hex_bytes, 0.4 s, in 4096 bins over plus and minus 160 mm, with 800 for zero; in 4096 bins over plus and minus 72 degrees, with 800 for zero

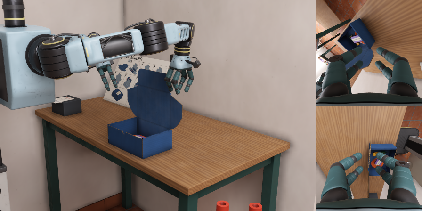R 79 350 1449, -7 100 6, -73 -1 -68, 30, tips 19 -23 131, 19 23 131, -19 23 131, -19 -23 131. L -211 397 1696, 38 84 -39, -2 43 90, 30, tips 19 24 131, 19 -23 131, -19 -23 131, -19 23 131. Base. Camera 611, 0 28 96, 100 0 0

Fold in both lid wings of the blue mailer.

7F37FC808800800800BC080080080080080080080080080080080080061884B878885735BDBB96800800800800800800800800800800800800800800800
